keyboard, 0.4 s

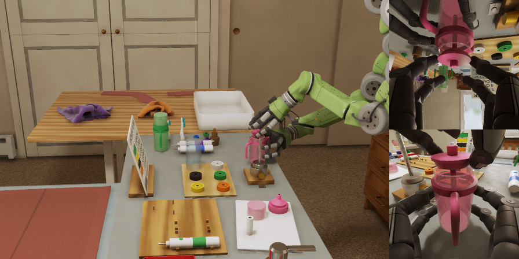R 239 663 1582, -81 15 -57, -58 -1 82, 53, tips 18 -34 146, 18 34 146, -18 34 146, -18 -34 146. L 223 580 1579, -70 71 12, -16 1 -99, 46, tips 18 30 147, 18 -31 147, -18 -22 146, -18 22 146. Base. Camera 1517, 0 35 94, 100 0 0

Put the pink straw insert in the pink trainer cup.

R> x15 L> f3 x15
